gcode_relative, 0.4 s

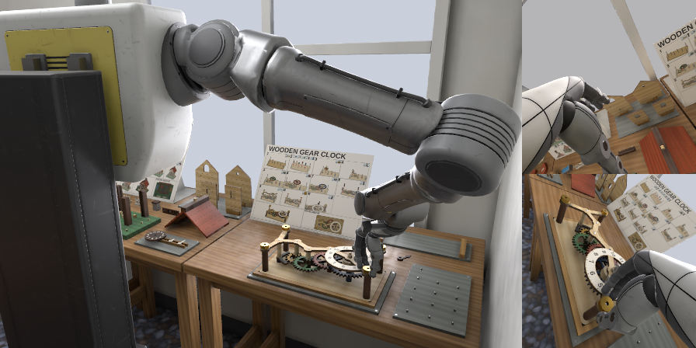R 355 -471 95, -1 0 -100, 84 55 -1, 29, tips 15 28 134, 25 73 135, 7 73 135, -11 44 71. L 649 200 370, 0 0 -100, -100 0 0, 104, tips 9 10 133, 25 -112 135, 6 -113 135, -11 -113 131. Base. Camera -565 -525 607, 90 32 -29, 33 -94 -2

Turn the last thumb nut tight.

T1 G91 G1 X0.1 Y-1.7 Z-0.1 A-0.3 B0.1 C30.5 S29.3
T1 M100 (index) -0.1 -1.0 -0.1
T2 G91 G1 X0.2 Y0.5 Z-0.2
